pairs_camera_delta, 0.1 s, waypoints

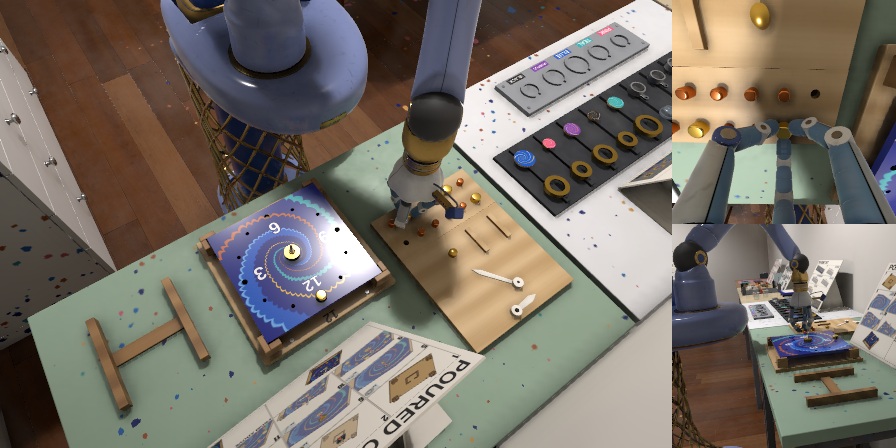R 131 -22 808, -1 51 86, -100 7 -5, 14, tips 0 -15 146, 13 7 145, -13 7 146. Base. Camera 715, 1 -50 -86

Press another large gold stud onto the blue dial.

position x=+0 y=+0 z=+0 rotation rx=-0.2 ry=+0.2 rz=+0.3 grip=-14 thumb thumb_x=+0 thumb_y=+6 thumb_z=-2 index index_x=-6 index_y=-3 index_z=-3 middle middle_x=+6 middle_y=-4 middle_z=-3 | base forward=+0 left=+1 turn_left=+0.0
